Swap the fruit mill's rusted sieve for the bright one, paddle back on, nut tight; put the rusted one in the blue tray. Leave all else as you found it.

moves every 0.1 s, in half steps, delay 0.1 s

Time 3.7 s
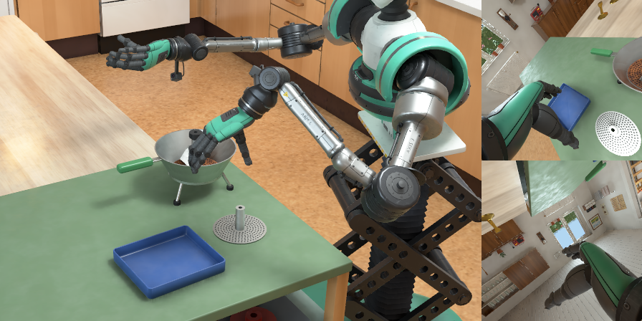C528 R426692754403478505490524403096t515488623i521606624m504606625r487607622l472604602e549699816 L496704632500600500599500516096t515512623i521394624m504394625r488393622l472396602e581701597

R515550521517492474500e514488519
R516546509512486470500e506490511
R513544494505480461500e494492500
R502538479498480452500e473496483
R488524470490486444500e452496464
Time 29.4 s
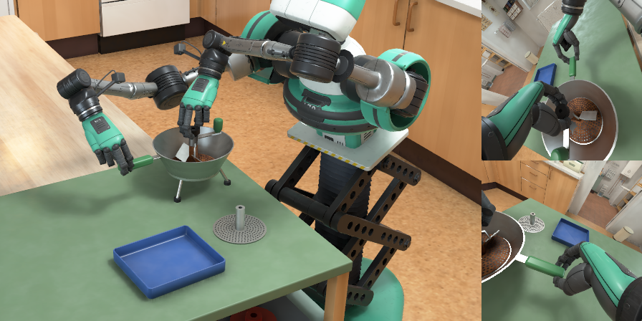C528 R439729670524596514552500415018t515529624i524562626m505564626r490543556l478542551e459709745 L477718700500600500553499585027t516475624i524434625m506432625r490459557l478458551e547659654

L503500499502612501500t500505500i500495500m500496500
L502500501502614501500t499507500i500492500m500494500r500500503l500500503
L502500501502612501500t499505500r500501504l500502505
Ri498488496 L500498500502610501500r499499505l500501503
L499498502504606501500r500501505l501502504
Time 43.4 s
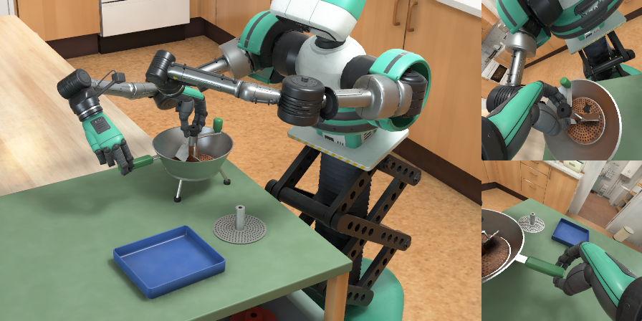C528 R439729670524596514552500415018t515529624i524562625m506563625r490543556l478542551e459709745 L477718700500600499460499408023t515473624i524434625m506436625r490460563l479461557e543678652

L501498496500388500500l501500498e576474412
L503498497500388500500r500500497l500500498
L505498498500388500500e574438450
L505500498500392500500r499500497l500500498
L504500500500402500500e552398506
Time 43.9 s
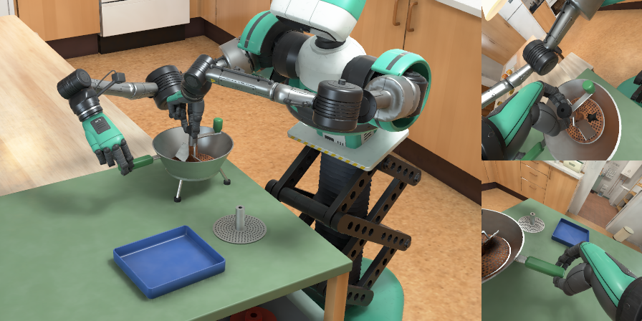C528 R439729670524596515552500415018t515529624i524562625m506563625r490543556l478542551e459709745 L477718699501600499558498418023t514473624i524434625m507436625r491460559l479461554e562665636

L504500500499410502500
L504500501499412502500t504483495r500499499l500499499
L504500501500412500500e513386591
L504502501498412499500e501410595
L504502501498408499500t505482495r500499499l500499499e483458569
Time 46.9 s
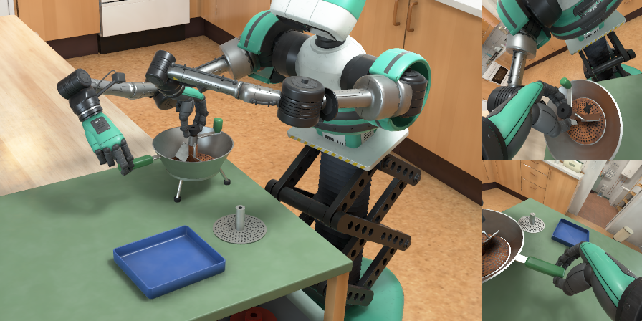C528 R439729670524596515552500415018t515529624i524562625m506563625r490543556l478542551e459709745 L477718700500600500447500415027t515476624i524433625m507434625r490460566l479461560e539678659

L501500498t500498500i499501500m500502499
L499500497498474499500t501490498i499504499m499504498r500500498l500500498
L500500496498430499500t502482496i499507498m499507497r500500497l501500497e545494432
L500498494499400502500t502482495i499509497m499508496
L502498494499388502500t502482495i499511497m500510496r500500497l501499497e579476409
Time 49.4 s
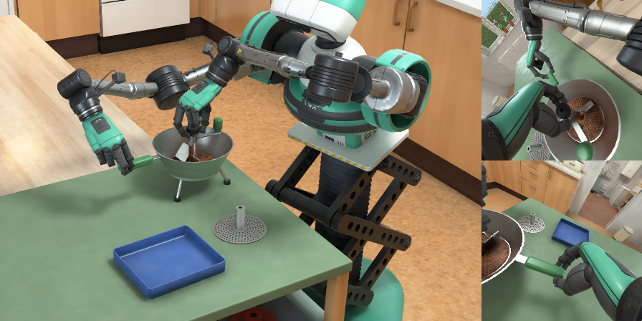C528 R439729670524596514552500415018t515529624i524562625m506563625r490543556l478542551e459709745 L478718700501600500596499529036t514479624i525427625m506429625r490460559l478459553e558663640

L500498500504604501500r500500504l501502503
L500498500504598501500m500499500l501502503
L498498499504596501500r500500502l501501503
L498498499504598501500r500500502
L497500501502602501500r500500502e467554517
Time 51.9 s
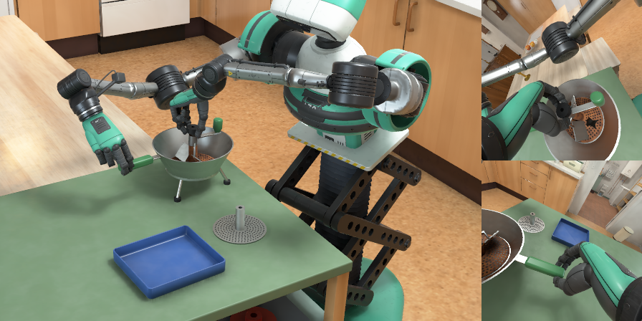C528 R439729670524596515552500415018t515529624i524562625m506563625r490543556l478542551e459709745 L477717699501600500584499446023t514473624i524434625m505436625r490459558l479460553e566650642

L504498501500410500500e513382608
L503500499498406499500e502406619
L502500501496402499500r499499499l500499499e482456588
L502500501497398501500e462502547
L500500500497392501500e440532526
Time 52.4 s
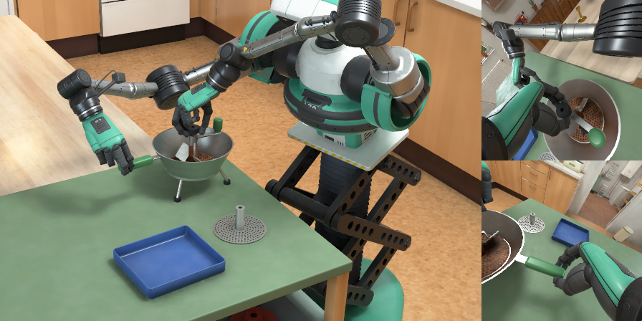C528 R439729670524596514552500415018t515529624i523562625m506563625r490543556l478542551e459709745 L478717700501600501595499530024t514473624i524434625m505436625r490458556l478458551e564632664

L499498502498388499500t502491498i499505499m500503499e424556519
L499498504498388499500t500499500i500499500m500499500r501500500l500501500e415576518
L500500504498438499500t500500499i500498500m500498500e438584484
L501500503499528497500t501500500i500497500m500498500e480584425
L501500498501590498500t501502500i500498500m500499500e519574393
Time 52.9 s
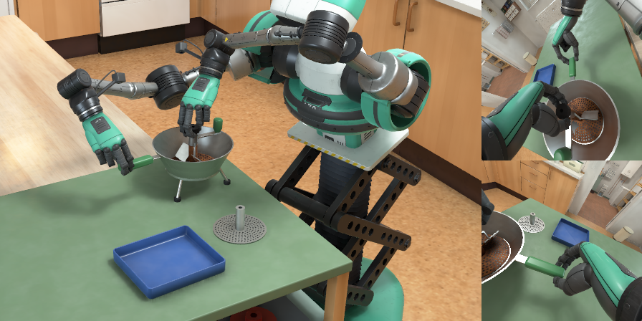C528 R439729670524596514552500415018t515529624i523562625m506564625r490543556l478542551e459709745 L478717700500600501549499587027t513475624i524432625m505434625r491458556l478459551e549651659

L501500498502608501500t500503500i500497500m500498500
L503500499500612500500t500507500i500494500m500492500r500501504l501500501
L502500501500612500500t501505500m501492500r499501504l501501505e555546423
L500500500502608501500i500496500r500503504
L501498498504604501500r500501505l500501503e535554451
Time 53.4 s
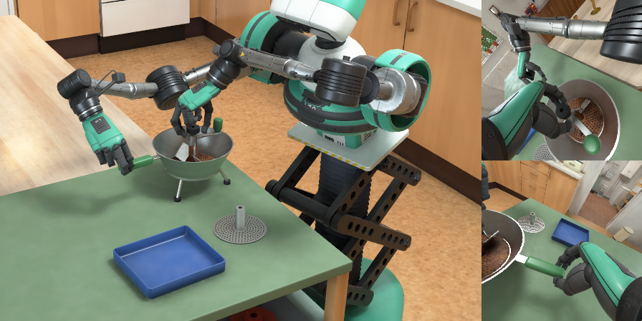C528 R439729670524596514552500415018t515529624i524562625m506563625r490543556l478542551e459710745 L478717700502600500600499506041t514481624i524426625m506426625r490459560l479460554e561664637

L499498497504600501500l500500502
L498498499502598501500r499499503
L497500501502598501500r500500502l500500502e480560501
L497500501502602501500r500500502
L498498499502608501500t500498500i500502500m500502500l501501503
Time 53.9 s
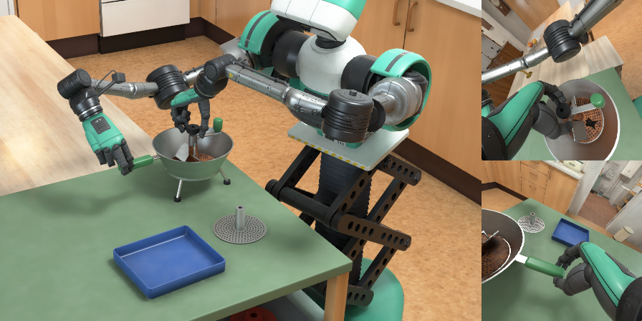C528 R439729670524596515552500415018t515529624i524562625m506563625r490543556l478542551e459709745 L477717699501600499564498423042t515482624i524425625m506425625r490460565l478460557e559679635

L499498502503610499500t500495500i500505500m500505500e435536556
L499500502503612499500e430504573
L501500503500612500500t500496500i500504500m500505500e431470587
L502498505500606500500t500497500i500504500m500505500e438454596
L503498503500568500500t500497500i500504500m500505500
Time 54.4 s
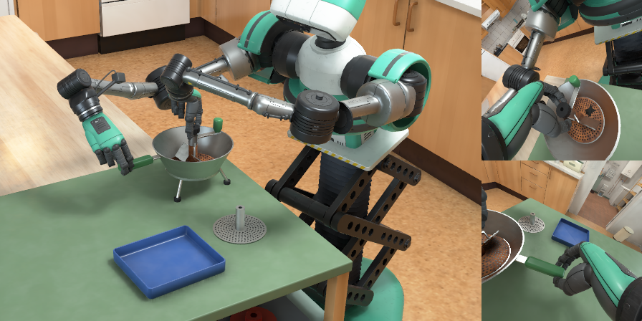C528 R439729670524596515552500415018t515529624i524562625m506563625r490543556l478542551e459709745 L477717700500600500467499406031t515477624i524430625m506431625r490460566l479461560e541679655

L500498500498526499500t500497500i500504500m500505500
Lt500501500i500502500m500505500
Lt499500500i499501500m500501500
L501500498500494500500t500493499i499504499m500503499r500500499l500500499e505494493
Rt505526491 L501500498500458500500t501486497i499507498m500506497r500500497l500500497e525490458
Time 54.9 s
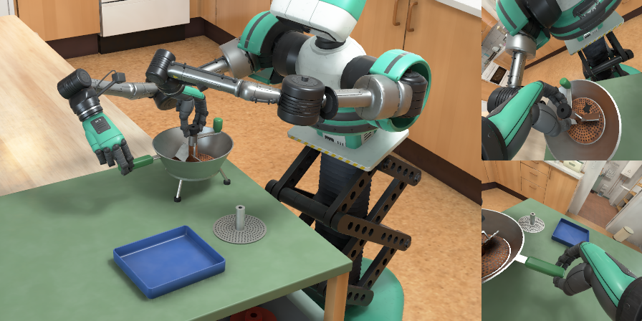C528 R439729670524596514552500415018t515529624i524562625m506563625r490543556l478542551e459709745 L477717700500600500448500414028t515476624i524432626m506435626r490460566l479461560e540677658

L501498496498416499500t502482495i499510497m500509496
L501496496500394500500r500500497l501500497e571480410
L501496496500388500500t503483495i498511497m499509496r500500497l501499497
L503496497500388500500t504483496e578448439
L503496497502388501500m499509497r500500497l500500498
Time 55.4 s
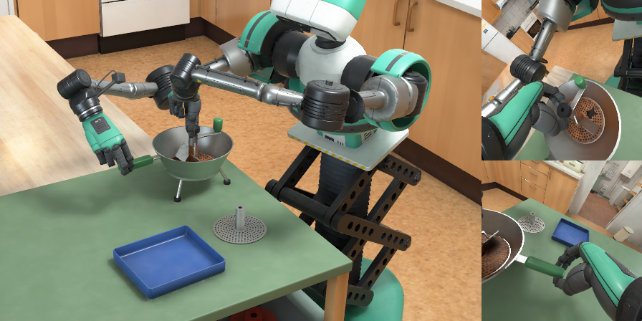C528 R439729670524596515552500415018t516529624i524562625m506563625r490543556l478542551e459709745 L477717700501600498528498404023t514473624i524433625m506436625r491460561l479460555e557670639

L504496500502396501500r500500497l500500498e561402494
L504496500501404503500
L504498501499410502500t504483495r499499498l500499498
L504498501500412500500e520374594
L504498501498410499500
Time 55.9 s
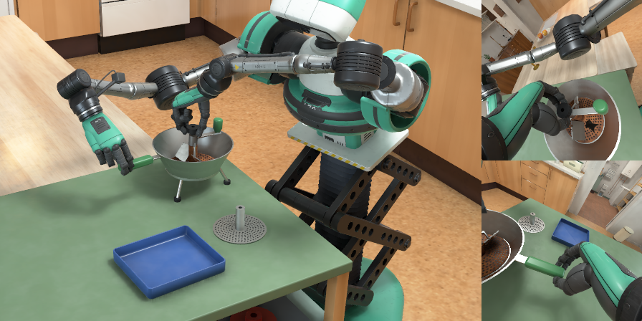C528 R439729670524596515552500415018t516529624i524562625m506563625r490543556l478542551e459709745 L477717699501600500593500464023t514473624i524433625m506437625r490459558l479460552e567640649

L504498501498402499500r500499499l500499499e500408634
L504500501498396499500e484456599
L502500501497392501500e461500555
L499500502497390501500r500499499e439532528
L499498502497388501500e427554516
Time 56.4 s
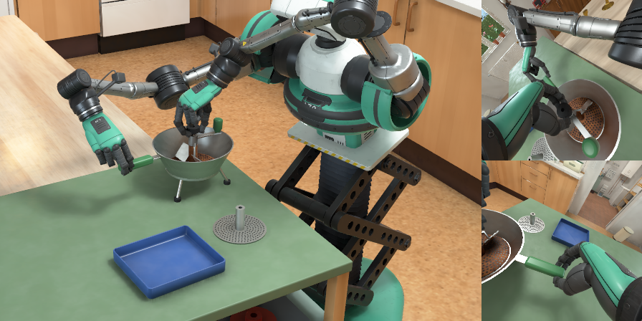C528 R439729670524596515552500415018t515529624i524562625m506563625r490543556l478542551e459709745 L478717699500600501584499554023t515473624i524433625m506437625r490458557l478459551e561632670

L499498502498392499500e420572511
L499500502498426499500e442558509
L499500502498470499500
hold
hold
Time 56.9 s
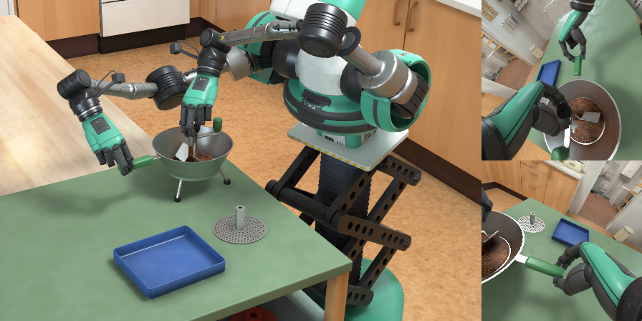C528 R439729670524596515552500415018t515529624i524562625m506563625r490543556l478542551e459710745 L478717700500600501535499594023t514474624i524434625m506438625r490458556l478459551e550642671

hold
L497496501
L498490499e497506492
L498488499e494512487
L499488502i499509498m500506498r500499499e496510490
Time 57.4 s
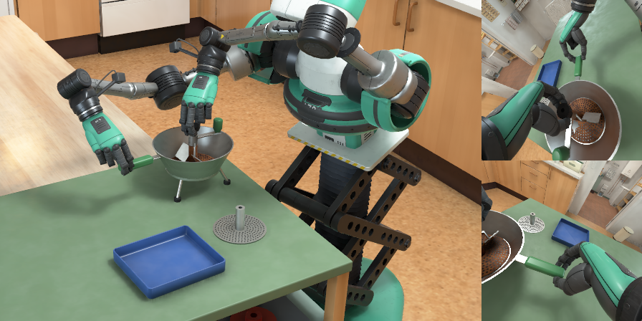C528 R439729670524596515552500415018t515529624i524562625m506563625r490543556l478542551e459709745 L478715700500600501535500594023t515474624i524434625m506438625r490458556l478459551e549643670

L502492501500498500500t502487497i499507499m500503499e497508492
hold
Li499508498
Lm500505498
Rt504524492i499490497m499489496
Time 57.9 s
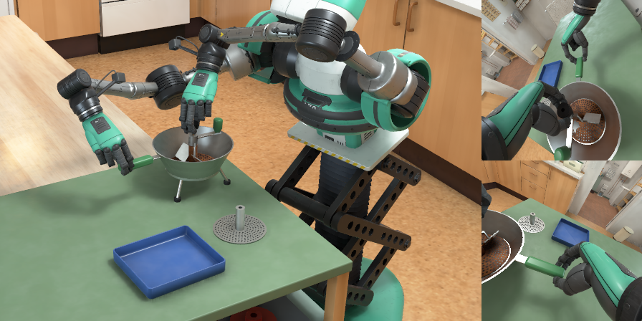C528 R439729670524596515552500415018t515529624i524562625m506563625r490543556l478542551e459709745 L478714700500600501535500594024t515474624i524433626m506437625r490457556l478459551e549644669

Rt502511497i499495499m500495498 L499484502e500504494
Rt500499500i499500500m501500500 L502462501e501506486
Rt500499500i500501500m500501500 L515452484500506500500e514508460
Rt500498500i500502500m500501500 L531456461500514500500e533504434
R502484501t500498500i500502500m500502500 L546480439500522500500t502486496i498509497
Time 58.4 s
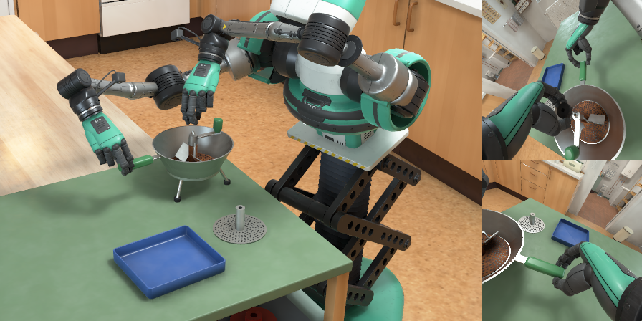C528 R439729670524596514552500415023t515527624i524564626m506565626r490543556l478542551e459709745 L481706696500600500539500592024t515474624i524433626m506437625r490457556l478459551e552645660

R504462501t500496500i500504500m500504500 L558506426500528500500t502484496m500506498
R515446510499502504500t500492500i500510500m500509500r500500503l500500503e490488515 L563528422500530500500t502482495i498510497m500507497
R532438523498504506500r500499504l500499503e484496541 L562534421501530498500
R551442540494506509500t500496500m500505499r500498507l501498506e479502569 L561538423501530498500
R570454552493508512500l500499503e484512588 L560540425500530500500
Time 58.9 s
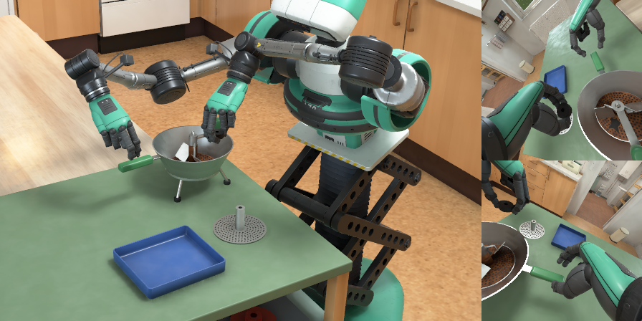C528 R445716675520597512550500413040t515519624i524574626m506574626r490541560l478540555e456707753 L497712675500600501563499578023t515473624i523433625m506437625r490457556l478459551e575650636

R580462560495510513500r500500503l500500503e490516589 L562540426500528500500
R583466561495510513500r500500502l500500502 L563540424500528500500
R585472562493510512500r500500502 L561540423501530498500e620548459
R587476563493510512500 L561538423500530500500e624552474
R584480564493508512500r500499501l500500501 L560538425500530500500e629558485
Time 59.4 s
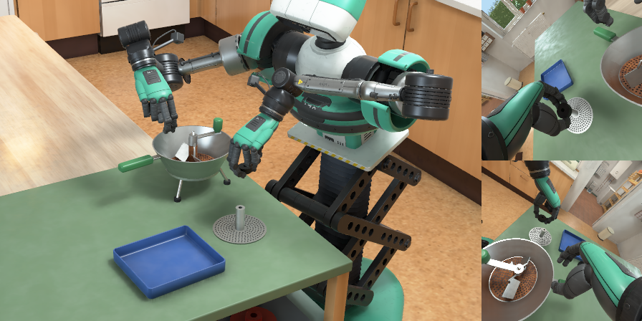C528 R467707691507600503541500409041t515519624i524575626m506575625r490541565l478540558e455710776 L513723654500600501582499557023t515473624i523433625m506437625r490457556l478459551e606662623

R580484560494508510500r500499501 L560542425500530500500e621566499
R556498542497506507500 L558546424500528500500e614562511
R529520520499502504500l501499501 L558552426500530500500e603560522
R509520506 L554556429500530500500e590552527
R502512501 L551560432500530500500
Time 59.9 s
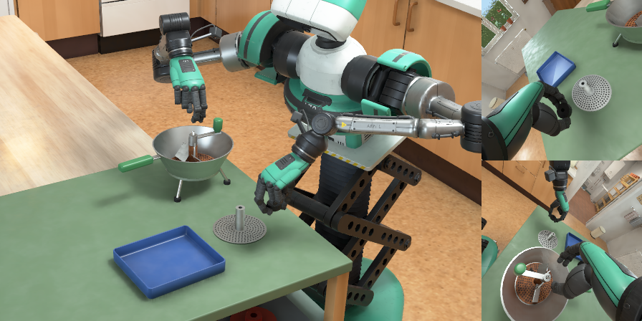C528 R479708700500600500537500407041t515519624i524575626m506575625r490540566l479539560e457710787 L529737634501600501595499532023t515473624i523433625m506437625r490457556l478459551e636679627

L545562442499526502500
L535564456499520502500
R499500502 L521554474498512499500
L508536490t501483495m500505498
L501520498t500492498i500504499m500502499
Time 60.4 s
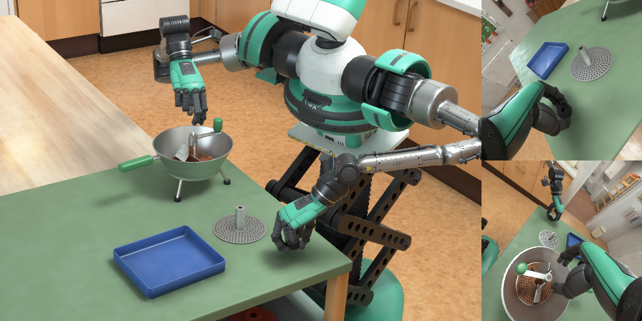C528 R479709700500600500537500407041t515519624i524575626m506575625r490540566l479539560e458710788 L537752623500600500599499517023t515473624i523433625m506437625r490457556l478459551e643685630

L500510500500500500500t500501500i500499500m500499500
hold
Lt501502500i499498500m500499500
L499490502t501502500i500498500m500498500
L499478502t500504500i500496500m500496500
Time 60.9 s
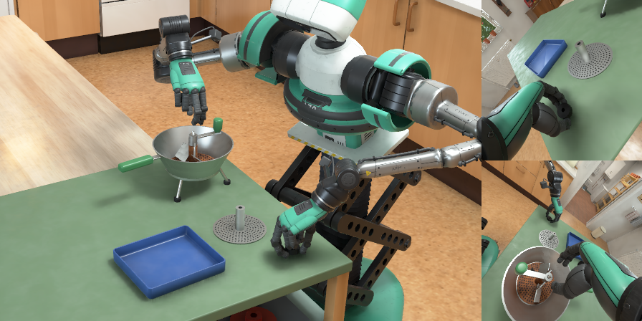C528 R479709700500600500537500407041t515519624i524575626m506575625r490540566l479539560e457710788 L537752624500600500599499517029t515477624i523431625m506434625r490457556l478459551e643685630

L500464500t500507500i500492500m500489500r500502504l500500503
L501456498i500494500l500501503
L500458500r500502507l501502506
L499470502
L500482500r500500504l500500503
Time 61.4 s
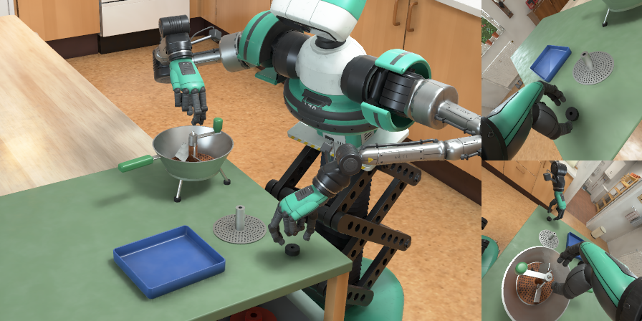C528 R479709700500600500537500407041t515519624i524575626m506575625r490540566l479539560e457710788 L537743624500600500599500517044t515483624i523424625m506424625r490460563l479461557e644685631

Lr500500502l500500502
L500498500r500500502l500500502
Lr500500502
L500498500
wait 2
R500518500t500501500i500497499
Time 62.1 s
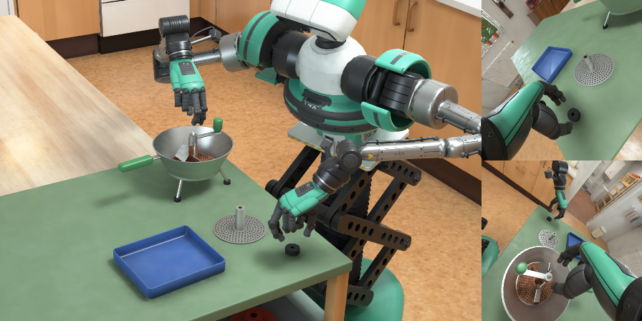C528 R479709700500600500537500407041t515519624i524575626m506575625r490540566l479539560e457710788 L537742623500600500599499517044t515483624i523424625m506424625r490459566l479460559e644684631

R499538502t500505500i500493499m500496500
R499548502t500505500i500494500
R499548502t500505500i500496500m500496500
R500542500t500504500i500496500m500496500
R500534500t500504500i500495500m500496500
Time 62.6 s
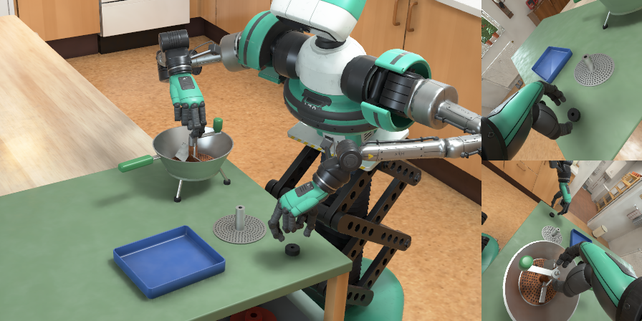C528 R479722700500600500538500407027t515525624i524566625m506569625r490540566l479539560e461713794 L537742623500600500599499517044t515483624i523424625m506424625r490459566l479460559e644684631

R500520500t500504500i500495500m500496500
Rt500505500i500495500m500496500
Rt500505500i500495500m500496500
Rt500499500i500495500m500496500
Ri500499500m500496501
